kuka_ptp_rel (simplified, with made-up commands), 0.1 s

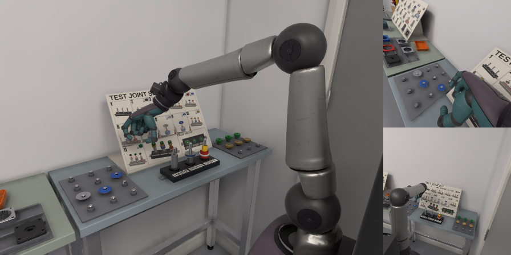R joints -10 13 -13 94 38 48 -35, 559 100 130, -9 25 -97, 94 33 0, 31, tips 16 15 108, 16 79 108, 6 43 74, -10 40 66, -21 39 59. Torso joints 486. Base. Camera -28 547 428, 61 -73 -32, -76 -64 3

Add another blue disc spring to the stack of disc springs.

PTP_REL {A1 -1.97, A2 1.86, A3 0.14, A4 -0.94, A5 0.28, A6 -1.46, A7 0.02}
GRIP(31.9)
